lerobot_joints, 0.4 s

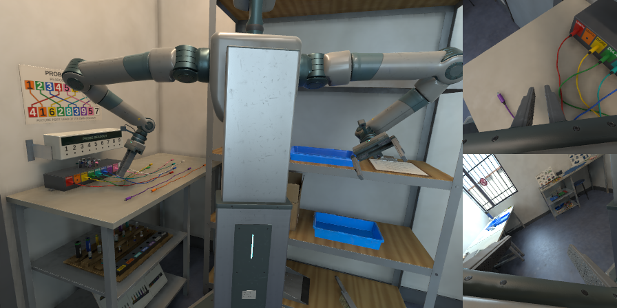R joints 70 111 -135 136 -84 93 -101, -117 -427 1048, -89 31 -33, 45 66 -60, 128. L joints 66 81 -111 122 -122 86 -1, 267 567 889, -30 39 -87, 80 60 0, 22. Torso joints 851. Base. Camera -889 128 1235, 98 -7 -20, -6 -100 4
{"right_j1.pos": 69.6, "right_j2.pos": 110.6, "right_j3.pos": -134.6, "right_j4.pos": 136.2, "right_j5.pos": -83.6, "right_j6.pos": 93.4, "right_j7.pos": -101.1, "right_grip.pos": 100, "left_j1.pos": 65.8, "left_j2.pos": 81.2, "left_j3.pos": -110.7, "left_j4.pos": 122.2, "left_j5.pos": -121.7, "left_j6.pos": 85.5, "left_j7.pos": -1.3, "left_grip.pos": 17, "t1.pos": 850.6, "forward.pos": 0.0, "left.pos": 0.0, "turn_left.pos": 0.0}

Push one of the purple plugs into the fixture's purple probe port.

{"right_j1.pos": 69.6, "right_j2.pos": 110.6, "right_j3.pos": -134.6, "right_j4.pos": 136.2, "right_j5.pos": -83.6, "right_j6.pos": 93.4, "right_j7.pos": -101.1, "right_grip.pos": 100, "left_j1.pos": 62.0, "left_j2.pos": 81.9, "left_j3.pos": -110.1, "left_j4.pos": 124.4, "left_j5.pos": -114.7, "left_j6.pos": 83.3, "left_j7.pos": 16.9, "left_grip.pos": 17, "t1.pos": 850.6, "forward.pos": 0.0, "left.pos": 0.0, "turn_left.pos": 0.0}
